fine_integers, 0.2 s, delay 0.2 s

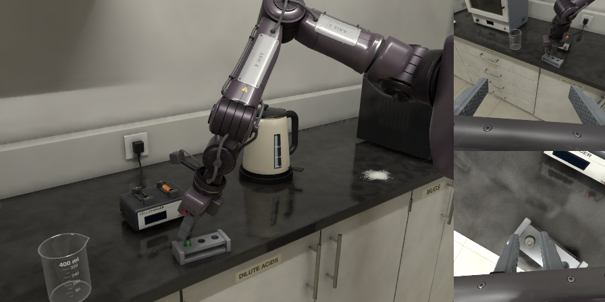R 516 -428 70, 22 -34 -91, -83 -56 0, 27. L 393 80 353, 41 -81 -41, -90 -43 -4, 110. Camera 888 267 538, -53 -77 -34, -82 57 0
51622,-42828,6976,25499,-13610,5423,2685,39341,7997,35309,18969,-12313,12619,11000

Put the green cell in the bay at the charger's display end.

51521,-42788,6182,25498,-13614,5466,2685,39278,8061,35324,18956,-12316,12639,11000
